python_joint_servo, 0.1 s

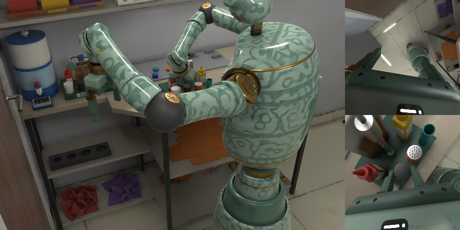R joints 105 27 -116 114 127 -119 37, 397 -203 76, -2 -50 -86, -100 0 2, 43. L joints 144 70 -113 101 162 -139 84, 412 411 324, 0 0 -100, 0 -100 0, 110. Torso joints 326. Base. Camera -135 1150 889, 34 -76 -56, -92 -39 -3
right.servo_j([1.838, 0.470, -2.028, 1.994, 2.216, -2.084, 0.638])
right.gripper.move(0.043)
left.servo_j([2.513, 1.220, -1.965, 1.760, 2.830, -2.418, 1.464])
left.gripper.move(0.110)
torso.move(0.326)
base.move(0.000, 0.000, 0.000)

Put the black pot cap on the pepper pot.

right.servo_j([1.809, 0.481, -2.030, 1.987, 2.184, -2.073, 0.625])
right.gripper.move(0.033)
left.servo_j([2.511, 1.214, -1.964, 1.755, 2.831, -2.417, 1.463])
